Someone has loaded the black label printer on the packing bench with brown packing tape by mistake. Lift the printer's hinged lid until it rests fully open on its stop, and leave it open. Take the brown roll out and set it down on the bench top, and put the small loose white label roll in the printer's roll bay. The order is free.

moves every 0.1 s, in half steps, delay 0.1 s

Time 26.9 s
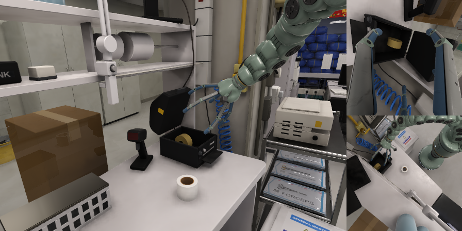C517 R531562460444567549498440580182t500400691i595469691m559581691r441581691l405469691e581476382

R473538514496498496500t500512500i489504500m493491500r507491500l511504500
R473540514496498496500t500508500i489503500m493491500r507491500l511503500
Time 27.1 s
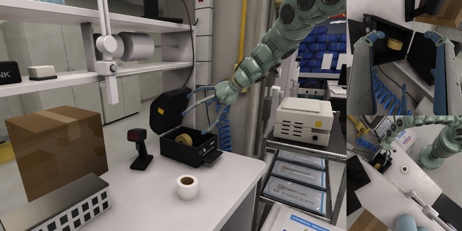C517 R528566461445568547496441581168t500410691i587472692m553574692r447573692l413472692e579478383

R471538514t500505500i489504500m493491500r507491500l511504500
R471538516498500498500t500504500i489503500m493491500r507491500l511503500
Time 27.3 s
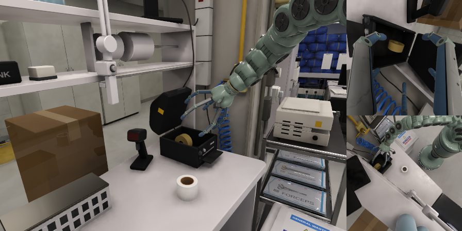C517 R525570463445570546494442581157t500415691i580474692m550568692r451568692l420474692e577482385

R475538512496500496500t500506500i489503500m493491500r507491500l511503500
R479530512t500507500i489504500m493491500r507491500l511504500
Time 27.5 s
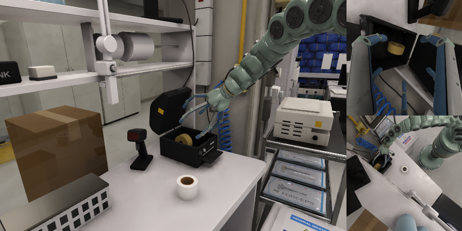C517 R522575464446571545494443582145t500418691i573476692m545562692r455562692l427476692e575486387

R485516509t500508500i489504500m493491500r507491500l511504500
R496508504500500500500t500509500i489504500m493491500r507491500l511504500
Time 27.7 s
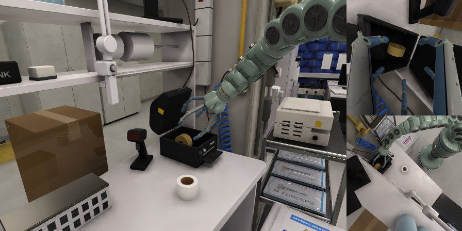C517 R520578465447572544493444583131t500423691i566479692m541556692r459556692l434479692e573489389

Rt500509500i489504500m493491500r507491500l511504500
R502498500t500510500i489504500m493491500r507491500l511504500
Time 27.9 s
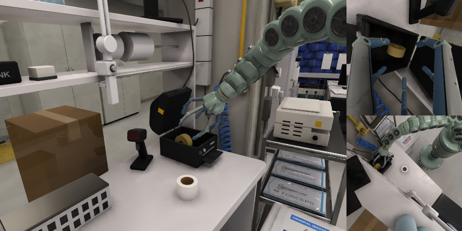C517 R520578465447572544493444583118t500429691i559481692m537550692r464550692l441481692e573490389

Rt500510500i490503500m493491500r506491500l510503500
Rt500510500i495502500m497496500r503496500l505502500
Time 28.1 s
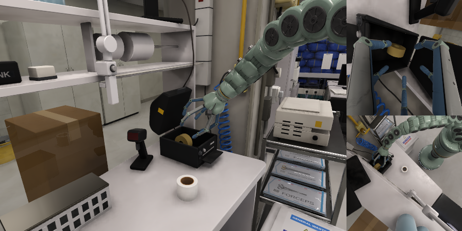C517 R520578465447572544493444582104t500435691i552483692m532545692r468544692l448483692e573490389

Rt500510500i496501500m498497500r502497500l504501500
Rt500509500
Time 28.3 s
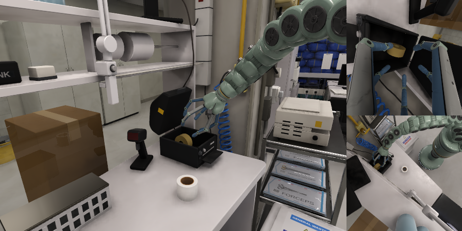C517 R520578465447572544493444582095t500442691i548484692m530541692r470541692l452484692e573490389

Rt500505500i490503499m494492499r506492499l510503499
R500502500t500501500i499500500m499499500r501499500l501500500
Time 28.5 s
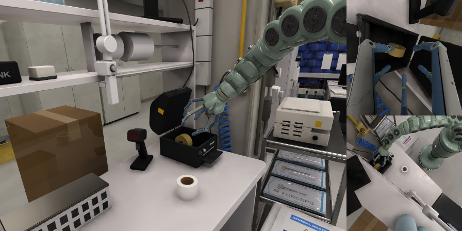C517 R520578465447572544493444582089t500448691i547485692m529540692r471540692l453485692e573490389

R492512505t500502500
R483524515
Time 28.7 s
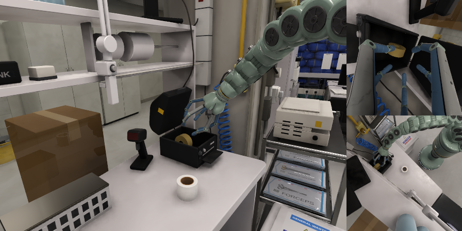C517 R520578465447572544493444582084t500448691i543486691m527537691r473537691l457486691e573490389

R474538522i502499500l498499500
R468548528t500501500
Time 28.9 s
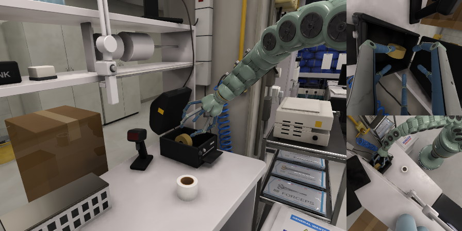C517 R518581467447572544493444583086t500450691i546485692m529539692r471539692l454485692e572493391

R468556524
R472554522
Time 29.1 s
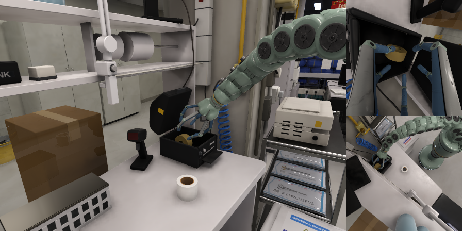C517 R514587470447572544493444583086t500451692i546485692m529539692r471539692l454485692e571499393

R479552514
R483546513
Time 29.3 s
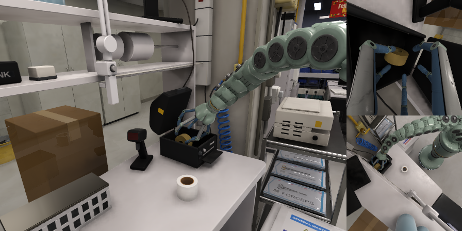C517 R512592472447572544493444583085t500451692i547485692m529539692r471539692l453485692e569506395

R489538509
R492530505
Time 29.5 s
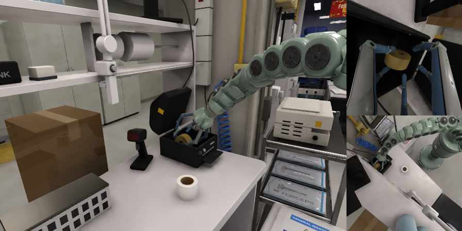C517 R510597473447572544493444583085t500451692i547485692m529539692r471539692l453485692e568511397

R496520504
hold
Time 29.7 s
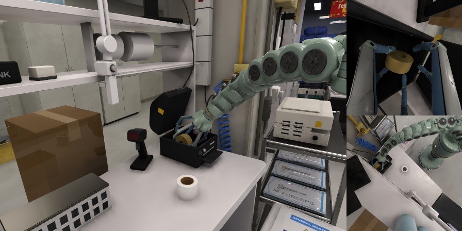C517 R510600474447572544493444583085t500451692i547485692m529539692r471539692l453485692e567515397

hold
R500498500t500502500i498501500m499499500r501499500l502501500
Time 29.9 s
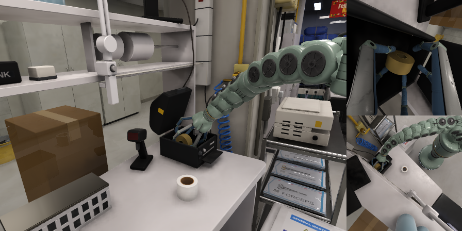C517 R510601474447572544493444583085t500451692i547485692m529539692r471539692l453485692e567516397

Rt500507500i493502500m496494500r504494500l507502500
Rt500512500i489504500m493490500r507490500l511504500
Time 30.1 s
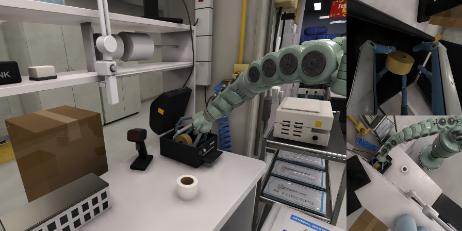C517 R510601474447572544493444582084t500452692i546485692m528539692r472539692l454485692e567516397

Rt500512500i488504500m493490500r507490500l512504500
Rt500512500i488504500m493490500r507490500l512504500
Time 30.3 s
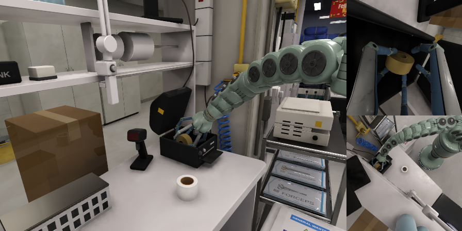C517 R510600474447572544493444582068t500460692i538488692m523532692r477532692l461487692e567516397

Rt500499500i488504500m493490500r507490500l499500500
Ri488504500m493490500r507490500
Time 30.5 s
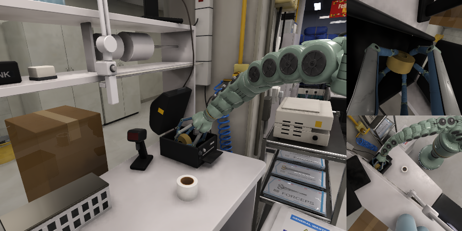C517 R510600474447572544493444582057t500463692i531490692m520527692r481526692l464488692e567516397

Rt500505498i498501499m498498499r501499499l506502498
Rt500513497i495502497m496495497r503496497l515505496
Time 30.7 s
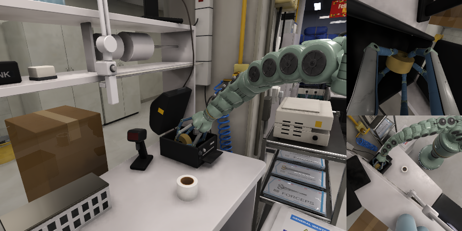C517 R509600474447572545493444582052t500460692i523492692m518525693r485521692l462488692e567516397

Rt500517496i491503495m492489495r506491495l521506495
Rt500517496i487504495m489484494r509488495l522506495
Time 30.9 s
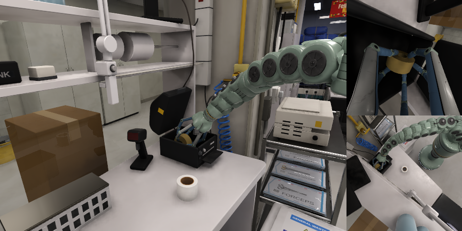C517 R510600474447572545493444582050t500463691i523493690m519526692r485521690l464488691e567516397

Ri490503497r507490496l521506495
Ri491503497l521506495
Rl521506495
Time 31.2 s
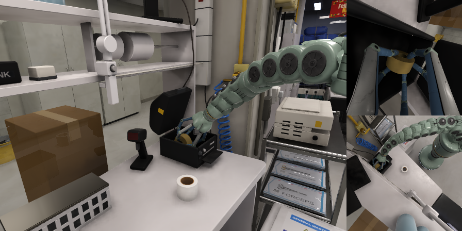C517 R510600474447572544493444582049t500464691i521493689m518525691r486520690l465489692e567516397

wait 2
R504486496
R509466493
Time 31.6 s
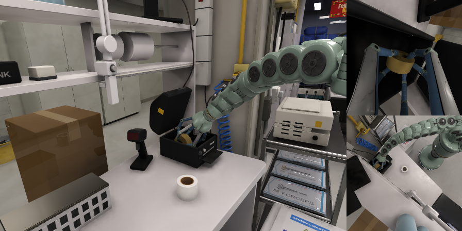C517 R510600474447572544493444583049t500464691i521493689m518525691r486520690l465489692e567516397

R515440487
R519422481
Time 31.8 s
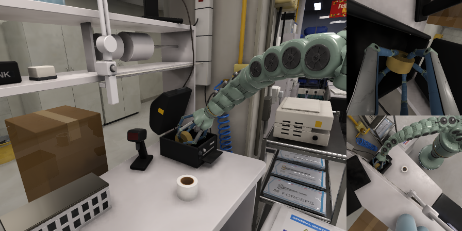C517 R511596473447572545493444582048t500464691i521493689m518525691r486520690l465489692e568512397

R521408482
R522410480i491502497r506490496l521505494
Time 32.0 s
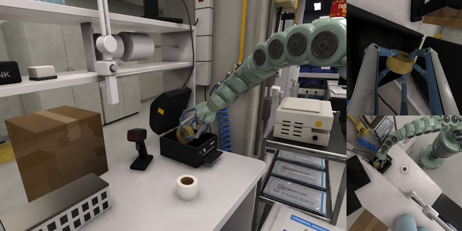C517 R513587471447572545493443582048t500464691i521493689m518525691r486520690l465489692e569504395

R517426485i491502497r506490496l521505494
R513446491i491502497r506490496l521505494
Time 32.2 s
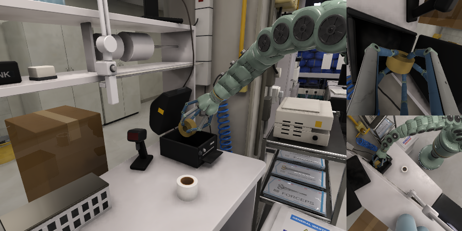C517 R515577469447572545493443582048t500464691i521493689m518525691r486520690l465489692e570495392

R507474492i491502497r506490497l521505495
Ri491501497r506490497l521505495
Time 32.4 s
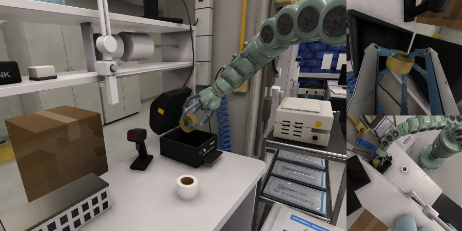C517 R516573468447572545493444582048t500464691i521493689m518525691r486520690l465489691e571489391

R500496500i491501497r505490497l521505495
Ri491501497r505489496l521505495
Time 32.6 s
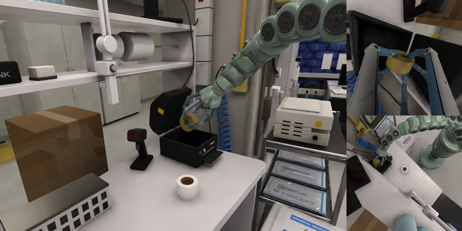C517 R516572468447572545493444582048t500464691i521493689m518525691r486520690l465489692e571488390

R500498498i491501497r505489496l521505495
R493500485500498500500i491501497r505489496l521505495
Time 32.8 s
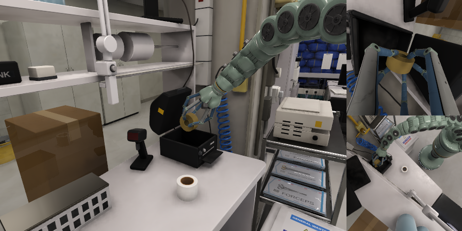C517 R517572468447572544493444582048t500464691i521493689m518525691r486520690l465489692e571488390

R484500467i490501497r505489496l521505495
R474500442500498500500i490501497r505489496l521505495
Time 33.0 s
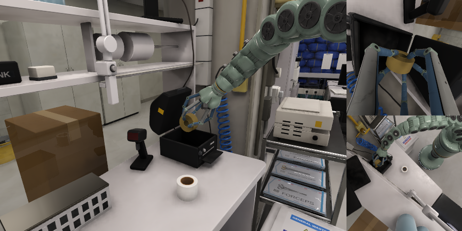C517 R516573466446572544492444582048t500464691i521493689m518525691r486520690l465489692e571487390

R468502421500498500500i490501497r505489496l521505495
R461500409500496500500i491501497r505489496l521505495e454462444
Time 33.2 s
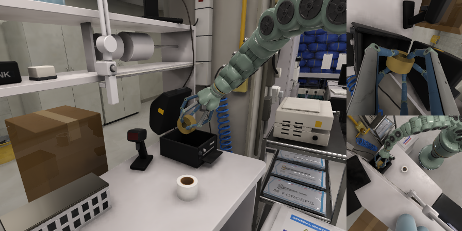C517 R513572459446572544492443582048t500464691i521493689m518525691r486520690l465489692e568484386

R457502400498494498500i490501497r505489496l521505495e454464440
R459502401i490501497r505489496l521505495e456466442
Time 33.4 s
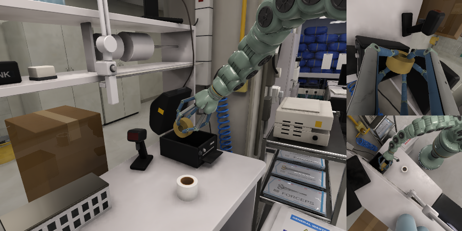C517 R508573449445571544491443582048t500464691i521493689m518525691r486520690l465489692e564480381

R458504398498496500500t500515497i490501497r505489496l521505495e462472445
R458504398498494500500i490500497r505489496l521505495
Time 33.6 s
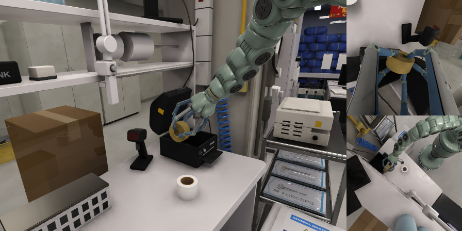C517 R504573439445572543490443582048t500464691i521493689m518525691r486520690l465489692e560477375

R456506396i490500497r505489496l521505495
R454510398498494500500i490500497m490486495r505489496l521505495
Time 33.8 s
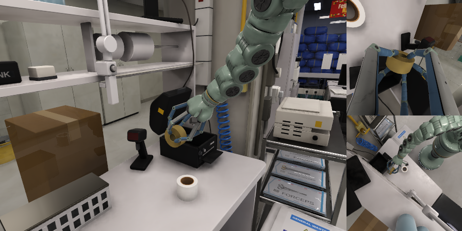C517 R500573428444572542488443581048t500464692i521493689m518525691r486520690l465489692e556474369

R456520398498494500500i490500497r505489496l521504495
R459536403i490500497r504489496l521504495
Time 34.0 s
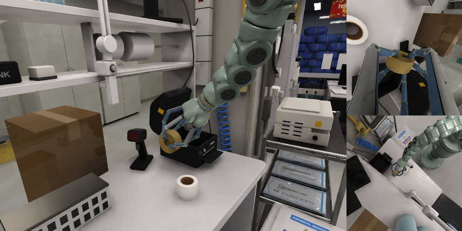C517 R495574417443572541487443581048t500464692i521493689m518525691r486520690l465489692e550473362

R457544408498496500500i490500497r504489496l521504495
R464558417i490500497r504489496l521504494e423550430
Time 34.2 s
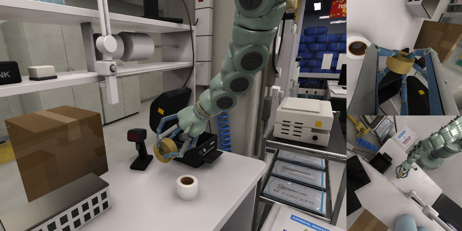C517 R491578407443572540487444581048t500464692i521493689m518525691r486520690l465489692e542474354

R467568427i490500497r504489496l521504494
R473576434i490500497r504489496l521504494
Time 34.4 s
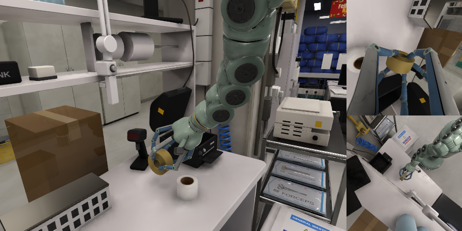C517 R487585399443572540486444581048t500464692i521493689m518525691r486520690l465489692e534479346

R473574440i490500497r504489496l521504495
R481564456i490500497r504489496l521504495
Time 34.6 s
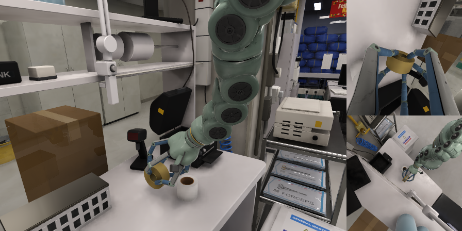C517 R484593392443572540486444582048t500464692i521493689m518525691r486520690l465489692e527487340

R490552473i490500497r504489496l521504495
R499540488i490500497r504489496l521504494
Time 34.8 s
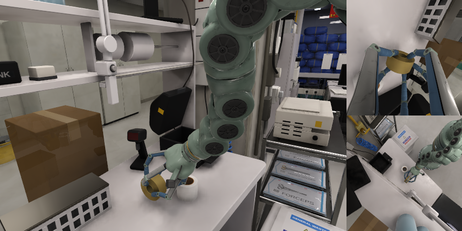C517 R482599388443572540486444582048t500464692i521493689m518525691r486520690l465489692e522494336

R500526496i490500497r504489496l521504494
R500514498i490500497r504489497l521504495
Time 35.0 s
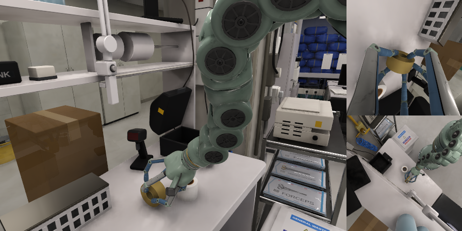C517 R482603387443572539485444581048t500464692i521493689m518525691r486520690l465489692e521498335

R500506500i490500497r504489497l521504495
Ri490500497m490487495r504489497l521504495
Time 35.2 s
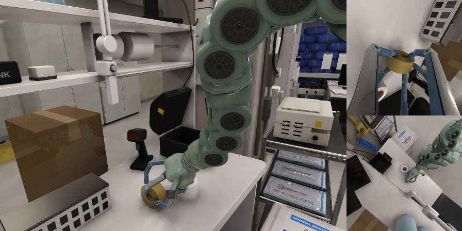C517 R482604387443572539486444582048t500464692i521493689m518525691r486520690l465489692e521500336

Ri490499497r504489496l521504495
Rt500513497i492500498m492489496r503490497l518503496
Rt500506499i497500499m497495499r501496499l508501499
Rt500499500i501500500m500501500r500501500l499500500
Rt500499500r499501500
Rt500499500i502499500m501501500r499501500l499500500
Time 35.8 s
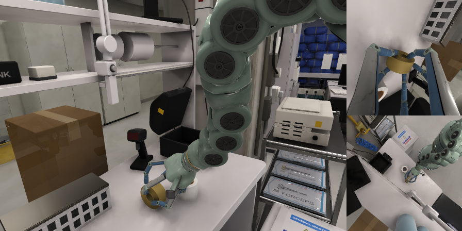C517 R482604387443572539485444582050t500463692i522493689m518525691r485520690l464488692e521500336

Rt500498500i502499500m501502500r499502500l499500500
Rt500496500i505498500m503504500r497504500l496499500
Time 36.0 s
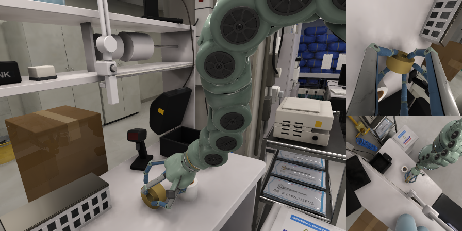C517 R482604387443572539485444582052t500461692i523493689m519526691r484521690l463488692e521500336

Rt500490499i516495501m507509500r491513500l491497499
Rt500485499i522493502m509513500r488517501l486495499
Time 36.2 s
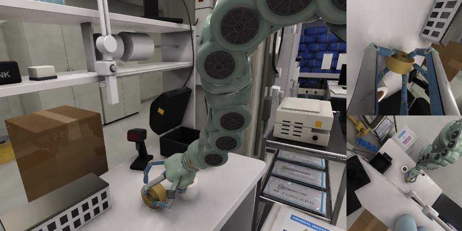C517 R482604387443572539485444582056t500460692i525492689m520528691r483523690l461487692e521500336

Rt500490500i519494502m508511500r489515501l490497500
Rt500498500l497499500
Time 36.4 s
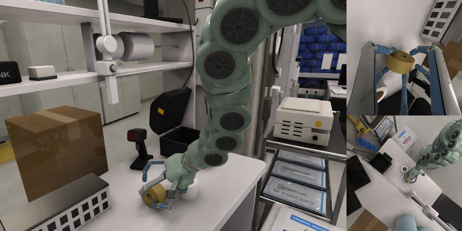C517 R482604387443572539485444582077t500451691i538488691m525535691r476533691l454485692e521500336

Ri504499500l502501500
Ri502499500m501501500l502501500
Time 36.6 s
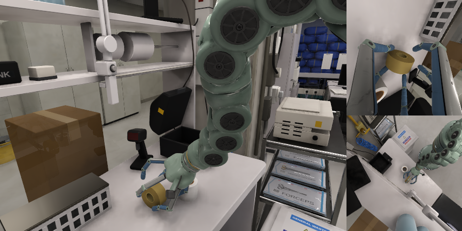C517 R482604387443572539485444582090t500447692i547485692m530541691r471540691l449483692e521500336

R506488496
R515470491
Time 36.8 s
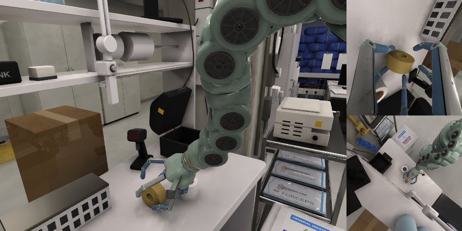C517 R482604387443572539485444582090t500448691i548484691m530541691r470541691l451484692e521500336

R527452484
R537438483502498500500
